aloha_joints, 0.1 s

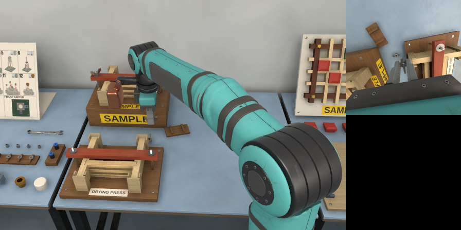R joints -23 1 101 0 78 -61, 612 237 140, 0 -1 -100, -99 10 0, 17. Camera -200 213 802, 78 -5 -63, -8 -100 -2
[-0.408, 0.012, 1.766, -0.007, 1.363, -1.059, 0.15]

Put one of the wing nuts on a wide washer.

[-0.546, 0.031, 1.708, 0.000, 1.398, -0.906, 0.09]
